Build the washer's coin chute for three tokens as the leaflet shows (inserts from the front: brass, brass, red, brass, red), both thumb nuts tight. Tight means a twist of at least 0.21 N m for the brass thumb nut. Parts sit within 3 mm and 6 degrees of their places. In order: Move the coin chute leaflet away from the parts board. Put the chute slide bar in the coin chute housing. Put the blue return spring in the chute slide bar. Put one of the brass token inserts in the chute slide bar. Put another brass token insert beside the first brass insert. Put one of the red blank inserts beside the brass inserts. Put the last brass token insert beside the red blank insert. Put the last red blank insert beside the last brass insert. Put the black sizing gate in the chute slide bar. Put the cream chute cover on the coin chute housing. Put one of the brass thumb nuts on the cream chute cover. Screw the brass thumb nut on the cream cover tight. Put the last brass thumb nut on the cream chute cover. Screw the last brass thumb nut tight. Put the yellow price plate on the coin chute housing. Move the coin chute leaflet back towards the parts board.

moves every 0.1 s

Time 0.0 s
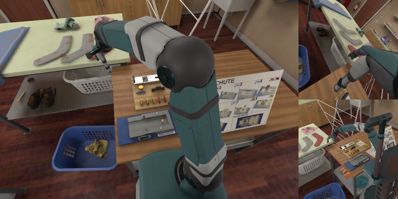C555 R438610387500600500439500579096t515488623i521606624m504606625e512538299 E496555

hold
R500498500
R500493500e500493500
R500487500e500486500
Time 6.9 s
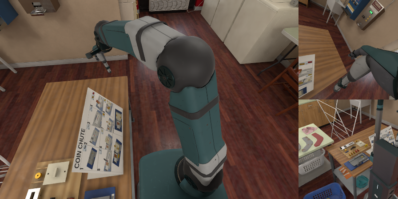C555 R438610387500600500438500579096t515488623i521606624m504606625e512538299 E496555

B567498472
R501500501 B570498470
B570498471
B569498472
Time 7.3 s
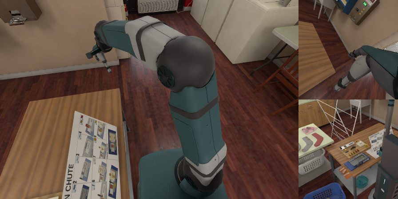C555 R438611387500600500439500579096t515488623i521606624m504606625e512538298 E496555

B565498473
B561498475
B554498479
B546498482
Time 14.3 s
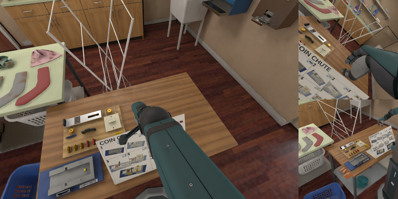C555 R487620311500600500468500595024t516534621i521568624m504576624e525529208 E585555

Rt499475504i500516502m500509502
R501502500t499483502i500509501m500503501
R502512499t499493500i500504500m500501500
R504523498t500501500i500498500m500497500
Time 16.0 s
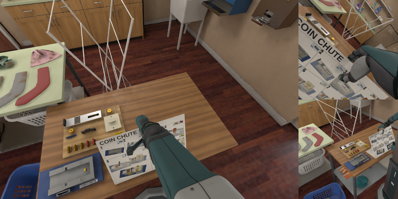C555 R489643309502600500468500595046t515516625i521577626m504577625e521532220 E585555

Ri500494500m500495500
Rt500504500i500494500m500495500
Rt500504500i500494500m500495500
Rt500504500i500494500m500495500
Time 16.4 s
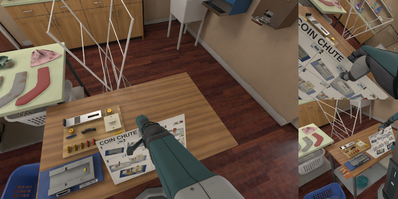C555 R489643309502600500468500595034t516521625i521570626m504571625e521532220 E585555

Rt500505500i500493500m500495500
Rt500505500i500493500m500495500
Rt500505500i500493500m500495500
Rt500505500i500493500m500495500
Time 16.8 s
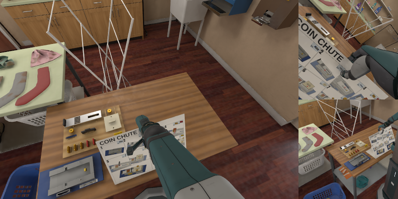C555 R489643309502600500468500595022t516526625i521561626m504565625e521532220 E585555

Rt499506500i500493500m500495500
Rt499506500i500493500m500495500
Rt500506500i500493500m500495500
Rt500506500m500495500
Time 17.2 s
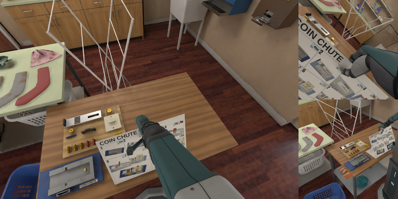C555 R489643310502600500468500595010t515532625i521556627m504558626e521532220 E585555

Rt500501500i500498499m500495500
Rt500502499i500498498m500494500
Ri500498498m500494500
Rt501514497i499490497m500499499
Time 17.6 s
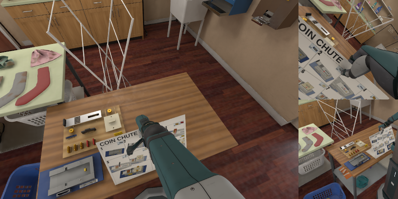C555 R489643310502600500468501595009t515529625i521554627m504552626e521532220 E585555

Rt502525492i499484494m500497497
Rt504534487i498478491m500495496
R500500498t504535485i497479490m500494496
R502497491t504534486
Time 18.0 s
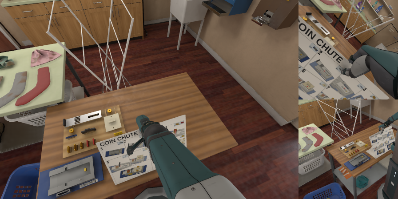C555 R490643309502600499468502595002t515532625i522550625m504548622e522532220 E585555

R505493484t504533486m500498499
R506491479i497484493
R506491477
R506491477m501496498
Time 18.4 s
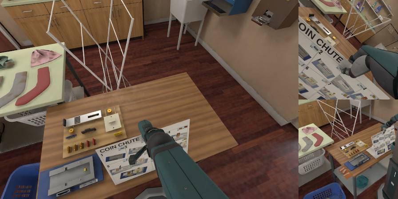C555 R493639300502600499468502595000t515534625i522548625m504549623e524530212 E585555

R506492477
R506493477
R506492477
R506490478
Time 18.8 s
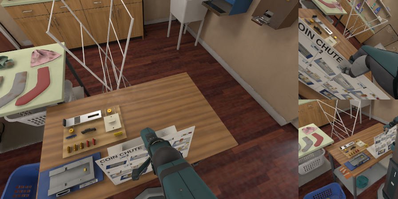C555 R496636291502600500468501595000t515535624i522547625m505549623e527528201 E585555

R506486480
R504481486
R502480493m500494496
R500486498500500500500
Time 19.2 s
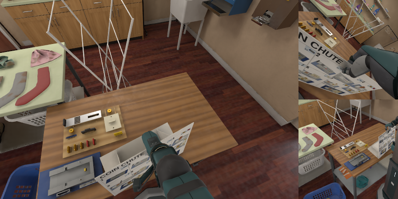C555 R497629286502600501468500595000t514536624i522546624m505551623e531528190 E585555

Ri498487494m500493496
hold
hold
R509499507500503500500
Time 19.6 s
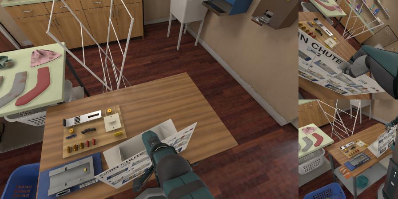C555 R497629286502600501468500595000t513536624i519547624m505550623e531528189 E585555

R519499514500506500500
R525499518500507499500
R527499519500508499500
R528499520501508500500
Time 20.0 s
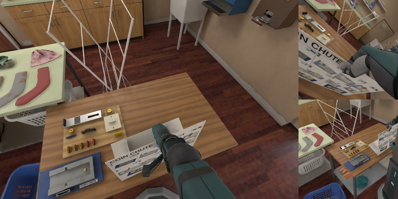C555 R506629293502600500477501597000t513536624i519547624m505550623e530528193 E585555

R529499520501508499500t507529487m500492495
R527499518500507499500
R523499515500506499500
R515499509
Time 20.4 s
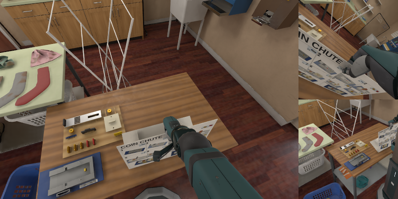C555 R516629300503600500487501599000t513536624i519547624m505550622e529528198 E585555

hold
hold
R501499499501500500500
hold
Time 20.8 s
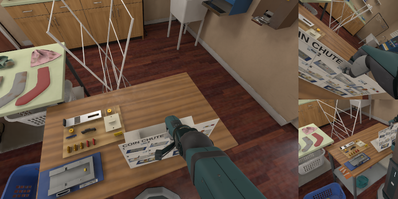C555 R518629301503600500488500599000t514536624i519547624m505550622e529528199 E585555

hold
B501500500
B510500500
B525500501
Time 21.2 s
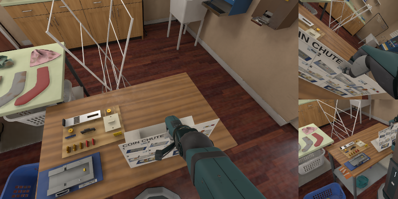C555 R518629301503600501488500599000t514536624i519547624m505550622e529528199 E585555

B539500501
Ri501488494m500492495 B546500501
B544500501
B533500501
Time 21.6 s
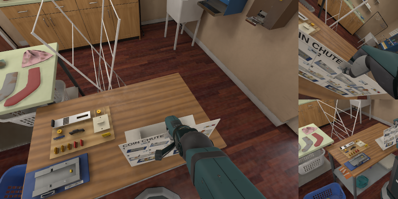C555 R517629301503600500488500599000t513535624i517547624m506549622e527528198 E585555

B516500501
hold
hold
hold
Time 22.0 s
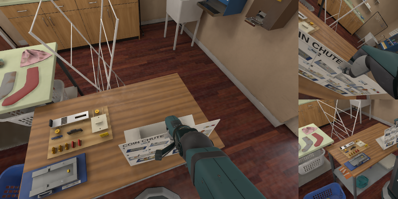C555 R518629301503600501488500599000t513535624i517546624m506549622e530528199 E585555

hold
hold
hold
R500508500
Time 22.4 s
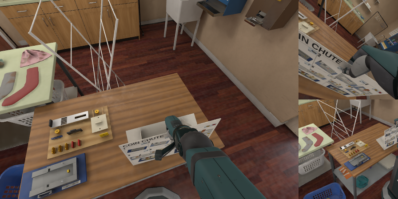C555 R518629301503600501488500599000t513535624i518546624m506549622e529528199 E585555

R499516502
R496518508t508530487m499492495
R494514515500500501500
R494509520
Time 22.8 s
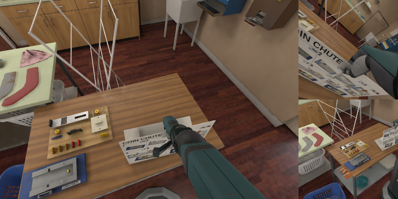C555 R516636305502600500488500599000t513535624i518546624m502549621e529529206 E585555

R494507521m502496498
R493508521500500501500
R493509520
R493511518i502487494m501494496
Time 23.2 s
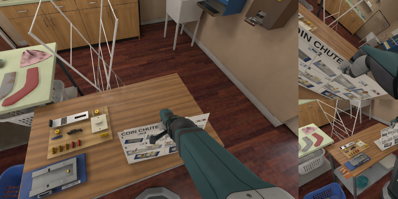C555 R513638315501600499488501599000t513535624i517548624m504550622e527531216 E585555

R493512516501500501500
R493513514m501492496
R494513513
R494514513t507527488i500486494m501489494
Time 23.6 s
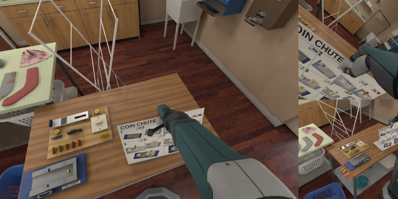C555 R511641322501600500488500599000t513537624i520550625m505552623e526533224 E585555

R494513511
R495511506501500501500
hold
hold
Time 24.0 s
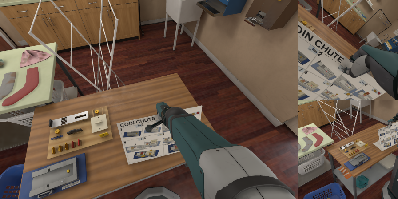C555 R510642325500600499488502599000t513537624i520551626m505551623e525535228 E585555

hold
R497512496t506521492i500487495m500491495
R497515495503500501500t502507498i500496499m500497499
R497514494503500501500t500499500i499500500m500501500
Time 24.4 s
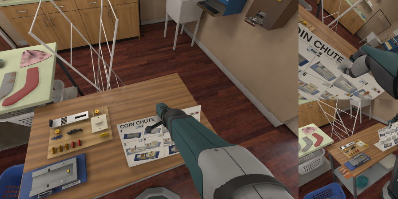C555 R510644324500600499488501599004t512536624i521556627m506552623e526535229 E585555

Rt500497500i498502500m500503500
Rt501497500i499501499m500505500
Rt503488500i499514498m500514501
R499504498t504488500i500517497m499514502
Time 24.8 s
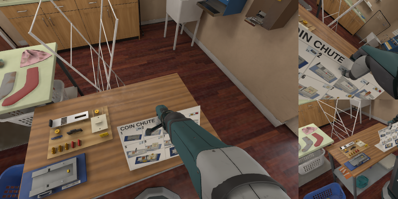C555 R510646324500600501488499599021t513526624i520562627m506561624e525535229 E585555

Rt504489500i501516497
Rt502499500i501505498m499505501
R500498499t500501500i501501500m499505500
R500488499m500504500
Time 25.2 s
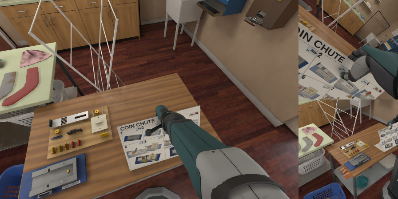C555 R509645323500600501488499599035t515521624i521572625m504570625e525535229 E585555

R500476499t500495500i501505501m500508500
R500463499t500495500
R500457499t500494500i500505500m500506500
R500462500t500496500i500503500
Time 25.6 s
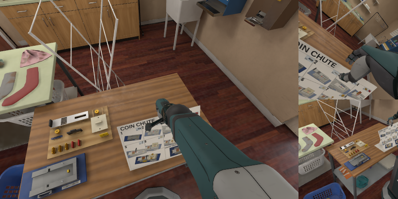C555 R509630323500600502488498599047t515516624i521578625m504578625e526532221 E585555

R500472499
R500485500
hold
hold
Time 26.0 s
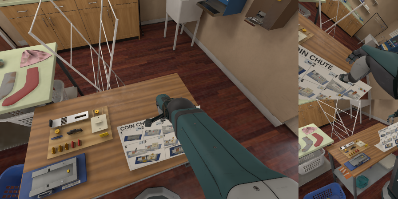C555 R509625323500600502488498599049t515515624i521579625m504579625e527531217 E585555

hold
Rt500499500i500502500
Rt500493501i499508501m500490497
Rt500484501i497517501m500472479
Rt500479500i495522499m501467460
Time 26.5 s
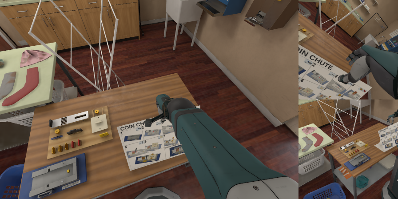C555 R509625323500600501488498599055t515507625i520588627m504566619e527531217 E585555

Rt500481498i495515498m502479461
Ri497509497m502492475
Rt500495498m501499488
Rm500499493
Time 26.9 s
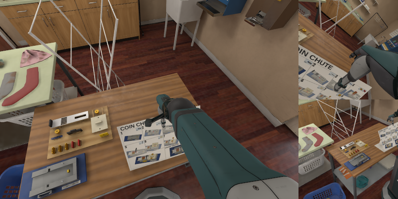C555 R509625323500600501488498599070t515489623i516604624m506544579e527531217 E585555

hold
Rt500499500i500501500
Rt500501501i500499501
R503499507500501500500t500511502i499488502
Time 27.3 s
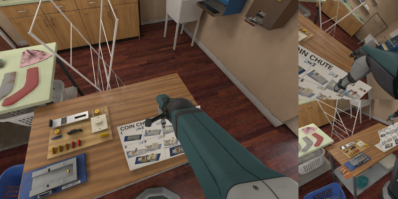C555 R509625323500600501488498599072t515488623i516606623m506544575e527531217 E585555

R506498520500502500500t500509502i499489502
R510497534500503500500t500507501i500493501
R513497545500503500500t500503500i500497500
R516501549500504500500
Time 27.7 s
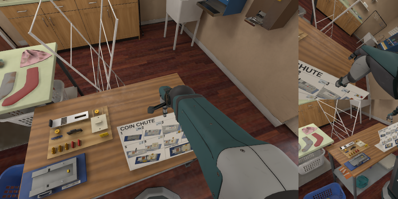C555 R513624336500600501491499600057t515498625i515595626m506544575e527534227 E585555

R518506549500504500500t500503500
R519513548500504500500t500499500
R520518547501504500500t500506501i500493501m500500498
R520523544501504500500t500500499i500501500m501500500
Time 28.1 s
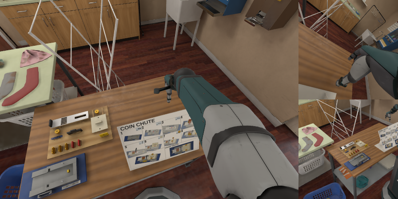C555 R520628356500600500497500600053t515500625i515591626m506544574e528545244 E585555

R521527542501503500500t500507500i500493500m500500499
R521531539501503500500t500514500i501486500m500500497
R520534537501503500500t500500499i500502500m500500501
R520536535501503500500t500495499i500508499
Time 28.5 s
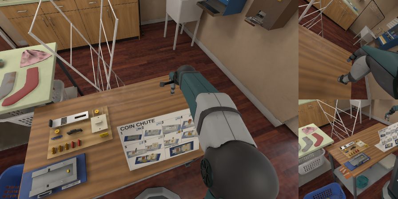C555 R529641372500600499502501600038t515510625i515582626m506544572e531560260 E585555

R520536534501503500500m500500502
R518533529
R514526523501502500500
R508516514
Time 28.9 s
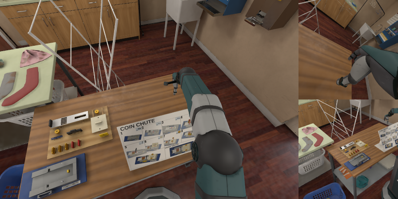C555 R536654384500600499505501600051t515502624i515592625m506544574e533577271 E585555

hold
hold
R501499499
hold
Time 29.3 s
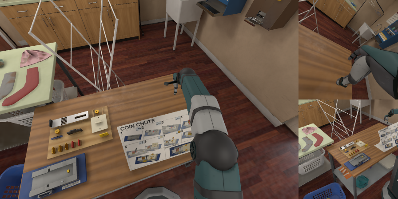C555 R536656386500600500506500600052t515502624i515592625m506544574e534580272 E585555

hold
hold
B495500503
R500500500 B486500508
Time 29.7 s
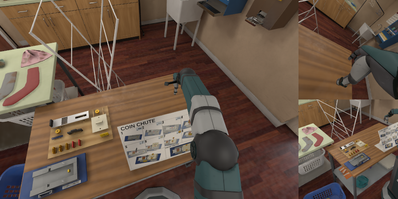C555 R536656386499600500506500600052t515502624i515592625m506544574e534580272 E585555

B475500513
B466499518
B458499522
R499499500 B450499525
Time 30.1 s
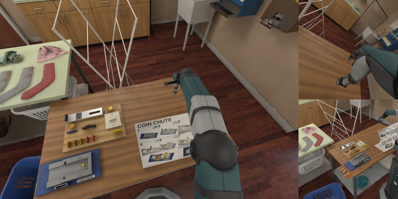C555 R536656386500600500506500600052t515502624i515592625m506544574e537580272 E585555

B443499528
R498500499 B437498533
B433498536
B429498537
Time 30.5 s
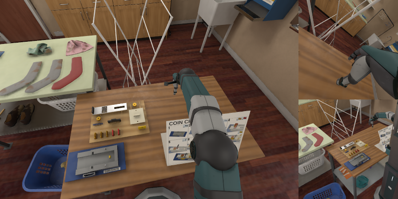C555 R536656386500600500506500600052t515502624i515592625m506544574e538580272 E585555

B428498537
B428497538
B429497537
B432498534
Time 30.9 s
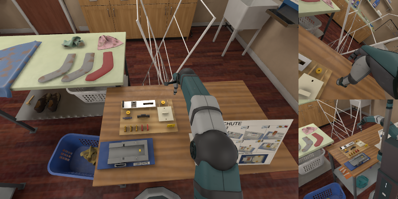C555 R536656386500600500506500600052t515502624i515592625m506544574e539580272 E585555

B436498531
B441498531
B447498528
B454499523
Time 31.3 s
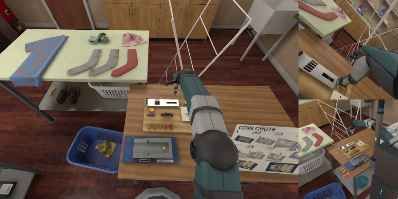C555 R537656386500600500506500600052t515502624i515592625m506544574e538580272 E585555

B462499518
R502499500 B472499514
B481499510
hold
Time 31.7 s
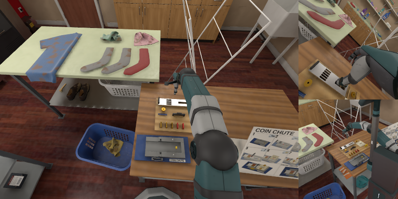C555 R537655386500600500506500600052t515502624i515592625m506544574e535580272 E585555

hold
hold
hold
hold
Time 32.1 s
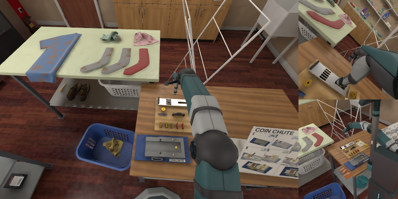C555 R537656386500600500506500600052t515502624i515592625m506544574e534580272 E585555

hold
hold
hold
R500513499 B500500500
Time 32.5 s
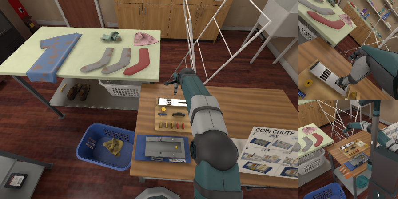C555 R536656386500600500506500600052t515502624i515592625m506544574e534580272 E585555

R501529499
R503544500
R503551500500501500500
R503554499
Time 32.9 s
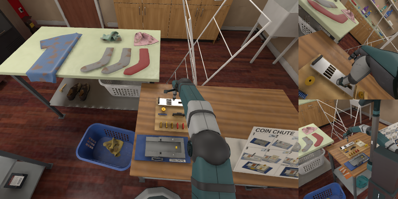C555 R537674386500600500507500600052t515502624i515592625m506544574e534587275 E585555

R502554499
R502548499
R502540499
R501529499
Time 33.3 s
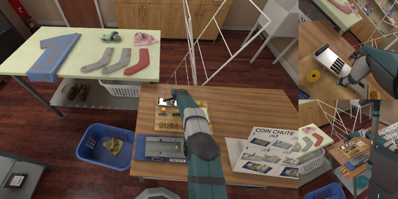C555 R538693386500600500507501600052t515502624i515592625m506544574e535600277 E585555

R500520499
R500510500
hold
hold
hold
